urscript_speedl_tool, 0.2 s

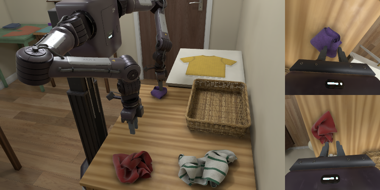R -83 629 720, 0 100 1, 30 -1 95, 24. L 58 775 1271, 0 100 0, -7 0 100, 35. Base. Camera 820, -4 54 84, 100 8 0

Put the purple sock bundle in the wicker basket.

speedl(in_tool([0.000, 0.000, 0.000, 0.00, 0.00, 0.00]), a=5) # right
rq_move(200) # right
speedl(in_tool([-0.022, 0.044, -0.033, 0.00, 0.00, 0.00]), a=5) # left
rq_move(174) # left
set_base([0.000, 0.000, 0.00])
